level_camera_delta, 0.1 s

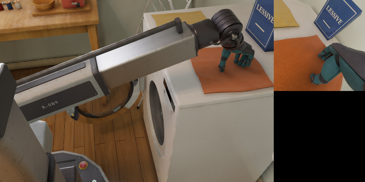R 324 548 653, 0 100 0, 85 0 53, 61, tips 15 10 122, 21 86 123, 4 85 123, -12 86 119, -27 86 105. Camera 1414, -1 72 69, 100 2 0

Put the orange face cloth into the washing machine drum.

R500505500500500500499t500501500i500497500m501499500r500500500l500500500
